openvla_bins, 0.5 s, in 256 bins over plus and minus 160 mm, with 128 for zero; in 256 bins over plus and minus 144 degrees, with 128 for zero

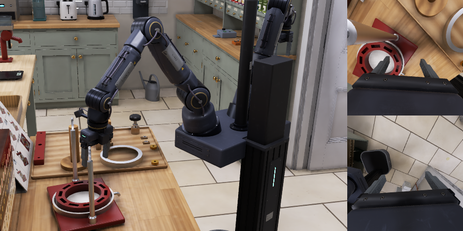R 559 -315 2372, -3 93 36, 73 -22 64, 110. L -273 151 1591, -13 90 42, 63 -25 74, 84. Base. Camera 1704, 3 -93 -36

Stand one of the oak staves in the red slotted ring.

128 128 128 128 128 128 255 139 83 209 134 137 137 66 128 128 128
